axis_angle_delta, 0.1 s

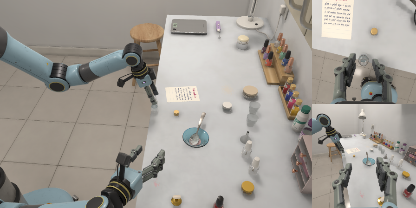R 639 -23 208, 38 91 -15, 92 -38 8, 60. L 603 361 75, 30 7 -95, 21 -98 0, 42. Camera 716 -516 856, -9 73 -68, 99 10 -2

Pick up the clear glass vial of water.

right position: 0.0 0.0 0.0
left position: 0.0 0.0 0.0; gripper: 0.2
